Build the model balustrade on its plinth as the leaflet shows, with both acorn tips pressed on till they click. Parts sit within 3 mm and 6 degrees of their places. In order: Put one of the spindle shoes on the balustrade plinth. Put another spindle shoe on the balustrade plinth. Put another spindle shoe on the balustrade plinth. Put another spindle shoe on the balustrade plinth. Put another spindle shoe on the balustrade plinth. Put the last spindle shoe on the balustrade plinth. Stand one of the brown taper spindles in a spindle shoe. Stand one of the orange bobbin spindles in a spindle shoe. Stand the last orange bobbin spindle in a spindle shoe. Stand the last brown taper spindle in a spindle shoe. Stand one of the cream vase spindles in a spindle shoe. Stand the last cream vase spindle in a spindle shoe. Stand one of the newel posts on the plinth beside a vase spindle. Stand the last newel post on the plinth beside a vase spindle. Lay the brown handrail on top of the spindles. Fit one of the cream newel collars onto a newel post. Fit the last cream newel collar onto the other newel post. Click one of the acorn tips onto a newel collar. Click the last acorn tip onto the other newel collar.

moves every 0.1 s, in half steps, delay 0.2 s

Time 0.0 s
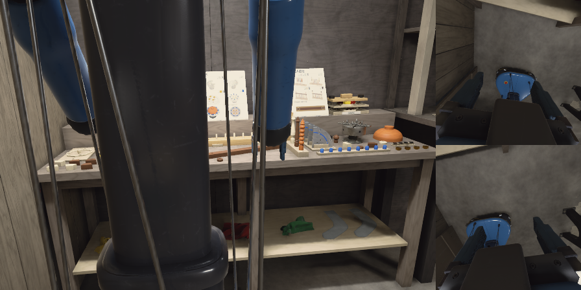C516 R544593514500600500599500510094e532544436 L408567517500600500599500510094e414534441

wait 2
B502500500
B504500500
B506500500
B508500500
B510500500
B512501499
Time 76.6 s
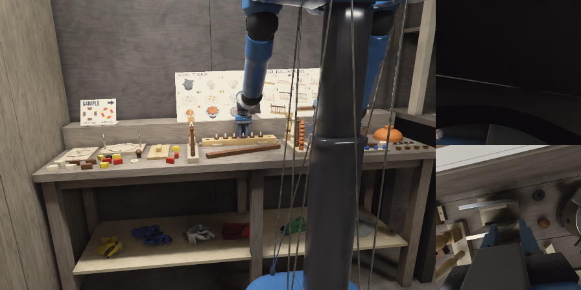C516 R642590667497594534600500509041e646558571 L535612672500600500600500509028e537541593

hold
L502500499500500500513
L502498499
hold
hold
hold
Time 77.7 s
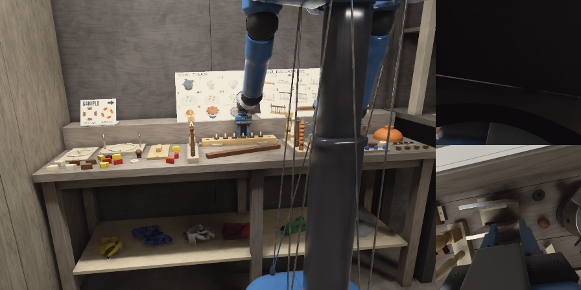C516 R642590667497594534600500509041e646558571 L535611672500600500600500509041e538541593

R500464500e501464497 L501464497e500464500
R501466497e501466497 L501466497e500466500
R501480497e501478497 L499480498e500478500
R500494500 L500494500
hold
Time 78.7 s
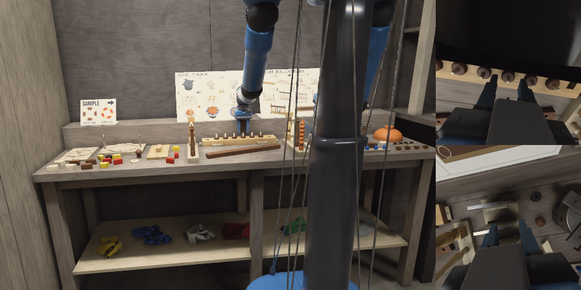C516 R642583667497594534600500509041e646551571 L535604673500600500600500509041e538534593

R460484459503500501500 L450464470506500501500
R446478449 L432456461507500500500
R436476441503500501500 L421452455510500501500
R431476437503500501500 L418454453511500502500
R428476437503500501500 L415456453511500502500
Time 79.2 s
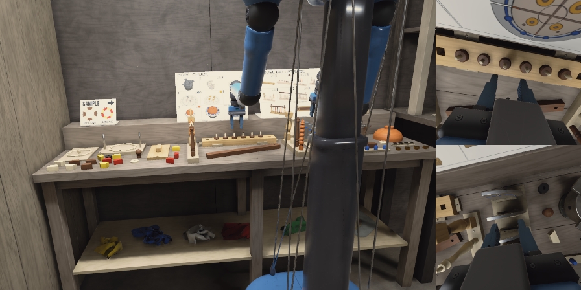C516 R632579658497593536600500509038e645553564 L523595666500600505600500509041e534540585

R429474438503500501500 L413456454510500501500
R432476439503500501500 L413458454510500501500
R433480436503498501500 L413458454510500501500
R436484437503498501500 L413456454511500502500
R443488441503500501500 L414456455511498502500
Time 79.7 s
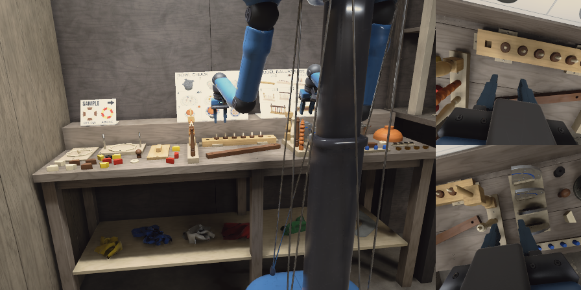C516 R613572640497592539600499508038e643554553 L499583653499599516600499508041e527546572

R458494453 L416458454510498501500
R474498467 L415460453510500501500
R488500484 L418470450511500502500
L425480450508500502500
L442490459506500501500
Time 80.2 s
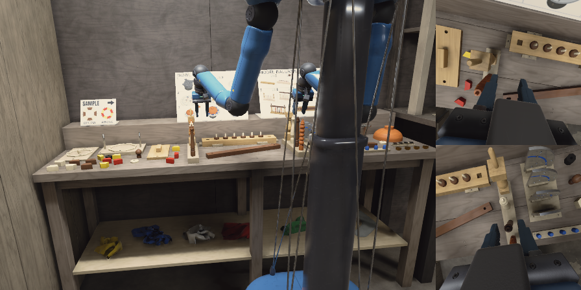C516 R601570627497591541600499509038e645555547 L476571640498596527600499509041e520547565

L462498470
L480502484
hold
hold
hold
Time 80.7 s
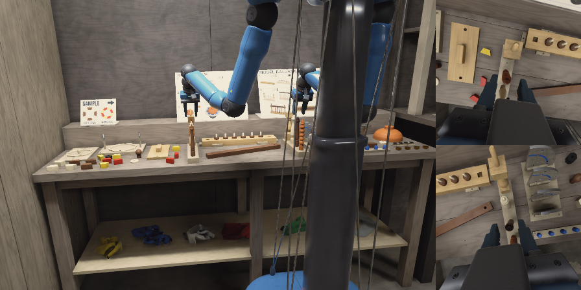C516 R601570627497591541600500509038e645555547 L464570631498595530600500509041e515548561

hold
R498518501
R497536502
R498548501501500502500
R498548501
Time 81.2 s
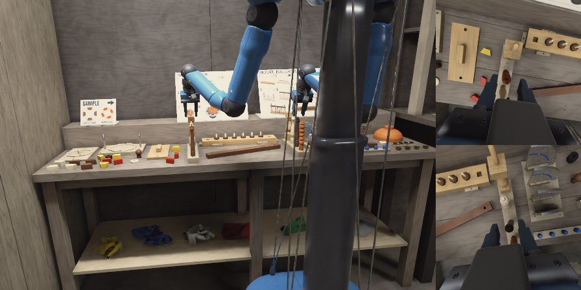C516 R601573628497591541600499509038e645555547 L464570631497595530600500509041e515548561

R500540500
R500530500500500500462
R500518500
R500508500
hold
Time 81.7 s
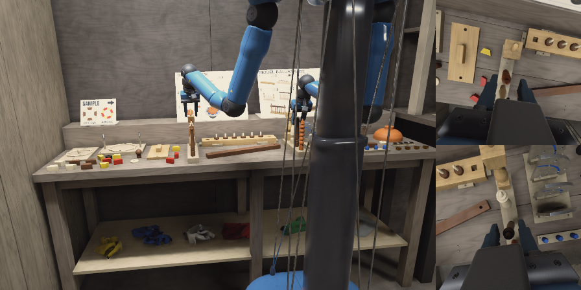C516 R601583628496591541600500509038e648555543 L464570631497595530600500509041e515548561

hold
hold
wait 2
R500484500
R500468500
R493458504
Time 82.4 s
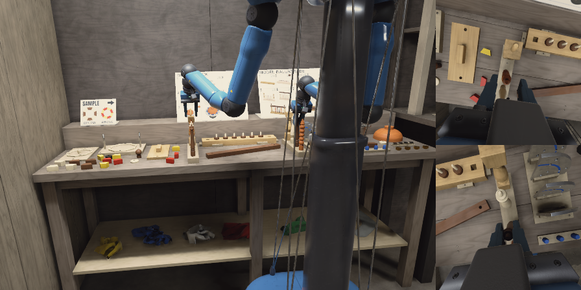C516 R601584628496591541600500509020e648555542 L464570631497595530600500509041e515548561

R483456511
R462460527
R442468542
R426476552
R420484556
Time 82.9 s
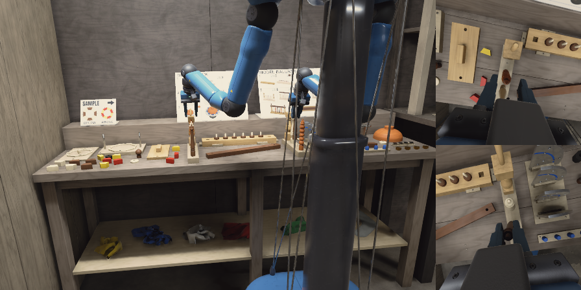C516 R597574631496591541600500509020e643554549 L464570631497595530600500509041e515548561

R418490557
R418492557
R418494557
R418498557
R417502556501498502500
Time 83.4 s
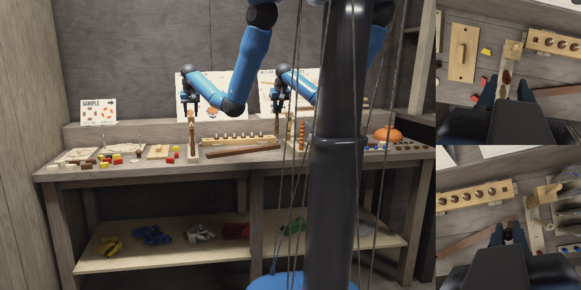C516 R575570646497591541600499508020e626549568 L464570631497595530600500509041e515548561

R418504557
R418506557
R420508556
R423508554
R430508550
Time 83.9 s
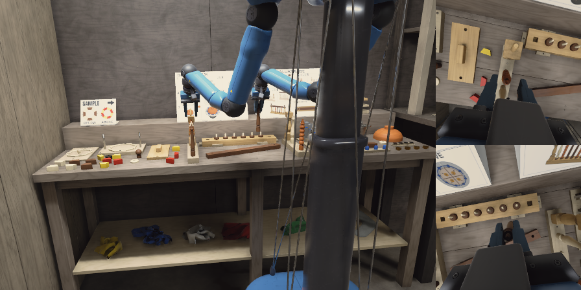C516 R552571662497591541600500509020e609537583 L464570631497595530600500509041e515548561

R446508537
R466506524
R483502511
hold
hold
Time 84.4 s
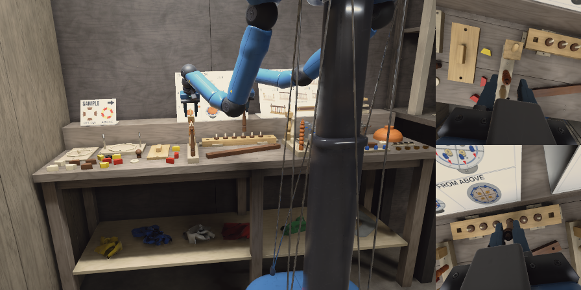C516 R535573674497591541600500509020e595519594 L464570631497595530600500509041e515548561

hold
hold
R500504500
R500510500
R500510500
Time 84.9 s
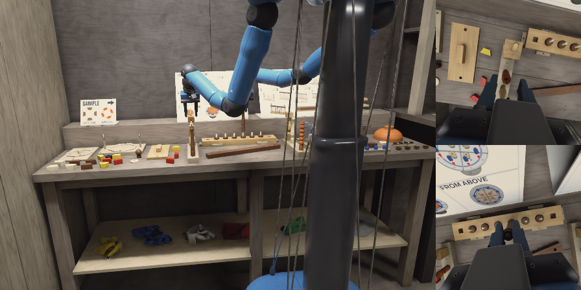C516 R535573674496591541600500509020e595519594 L464570631497595530600500509041e515548561

R500510500
R502510499
R502508499
R500510500
R500510500
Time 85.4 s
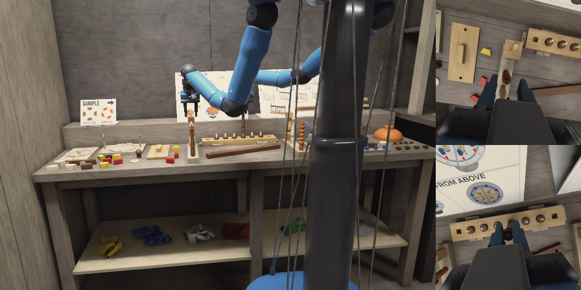C516 R535576674496591541600500509020e595519595 L464570631497595530600500509041e515548561

R500510500
R500510500
R500508500
R502508499
hold
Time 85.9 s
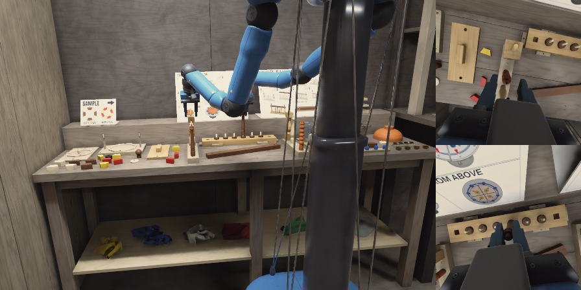C516 R535579674496591541600500509020e594518595 L464570631497595530600500509041e515548561

hold
R500502500500500500513
R500500500
hold
hold
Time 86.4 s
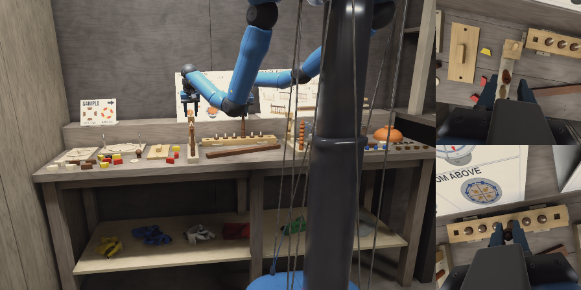C516 R535580674496591541600500509020e595518595 L464570631497595530600500509041e515548561

hold
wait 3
R500480500 L499516498
R501462497 L499536498
R507452481 L499552498503500501500
R518448465 L501560497
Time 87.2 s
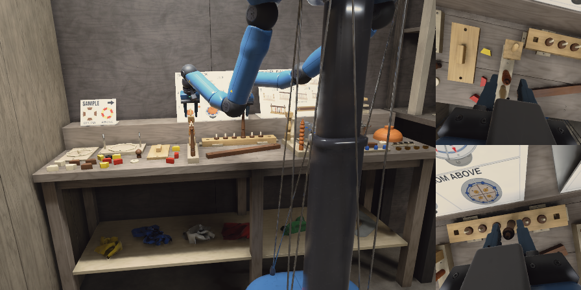C516 R535578675496591541600500509033e595518595 L464571631497595530600500509041e516548560

R538452445 L501556497
R559464426500502500510 L502546499
R575480421 L502536499
R582492424499500498500 L502526499500500500460
R585500429 L500516500
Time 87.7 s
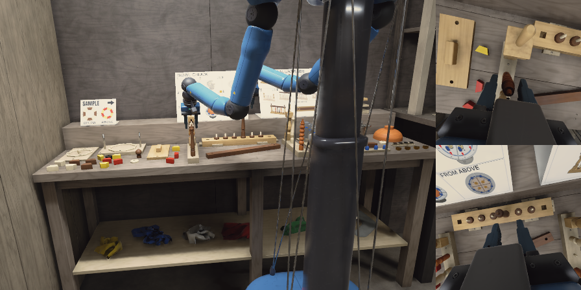C516 R543565663495591541600501509033e602531586 L464586631497595531600500509041e519550557

R588506429 L500508500
R589510431 L500504500
R589512431
R589512431
R587514432
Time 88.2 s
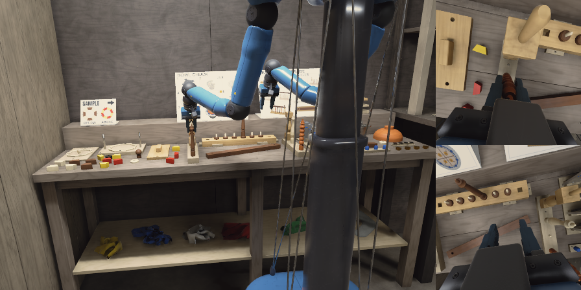C516 R566565643495591541600501509043e620547569 L464590631497595531600500509024e519550556

R586514430499502498500
R586514430
R582512431
R574510434
R556508447
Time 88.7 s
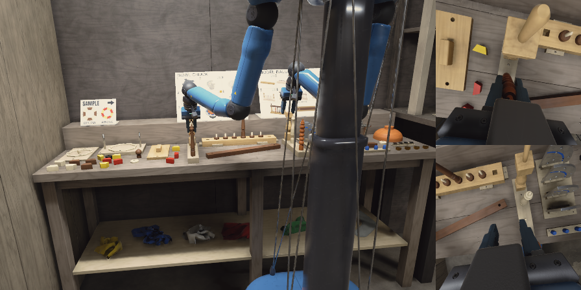C516 R589568624496591541600501509043e641554550 L464590631497595531600500509024e520550556

R538504463
R519502481
R506502494
hold
hold
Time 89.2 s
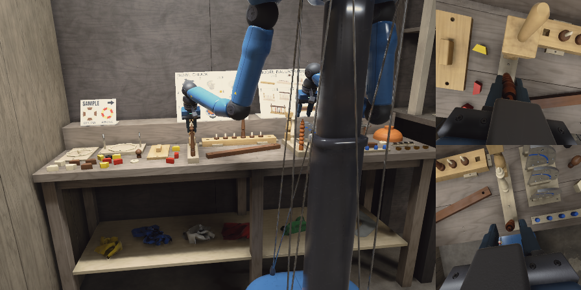C516 R603570611496591541600501509043e654554537 L464590631497595532600500509024e520550556

L500486500
L500468500
L508456505
L519454511
L540458529
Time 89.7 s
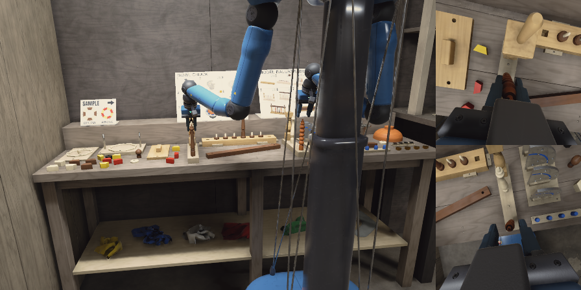C516 R603570611496591541600500509043e654554537 L464587631497595531600500509024e519550556

L561468544
L576480556
L582488561
L582492564
L578498566
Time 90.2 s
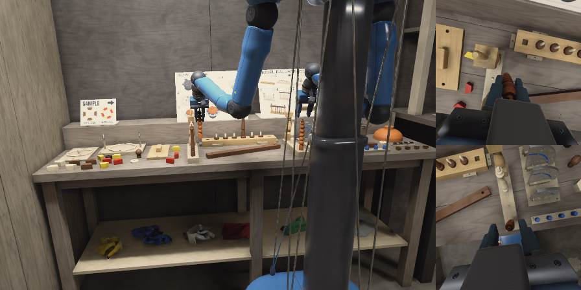C516 R603570611496591541600500508043e654554537 L477578640497595531600500509024e522549560

L574504571
L569506574
L565508572
L559508566
L547506551
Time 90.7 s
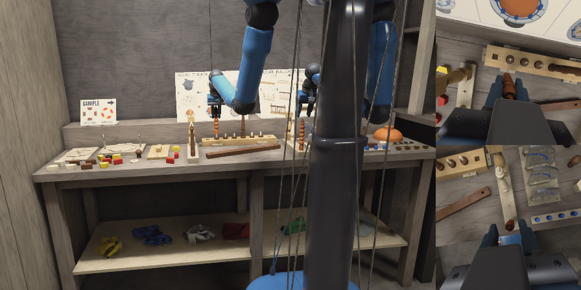C516 R603570611496591541600500508043e654554537 L498578659497595531600500509024e526547570

L533504533
L517502515
hold
hold
hold
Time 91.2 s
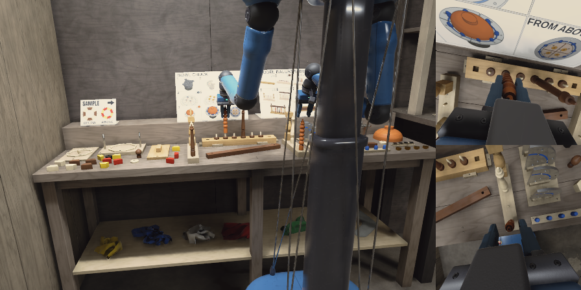C516 R603570611496591541600500508043e654554537 L509580672497595531600500509024e529543578

hold
hold
L500500500
L497504499
L497508499501500502500
L499510498
